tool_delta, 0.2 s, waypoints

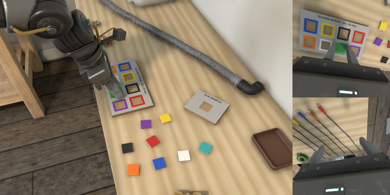R 171 412 -144, 0 100 0, 28 0 -96, 110. L -104 502 487, 33 94 9, 28 0 -96, 34. Camera 526, -4 74 67, 100 5 0

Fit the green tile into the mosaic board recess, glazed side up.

R500500500 L510506487499500504500
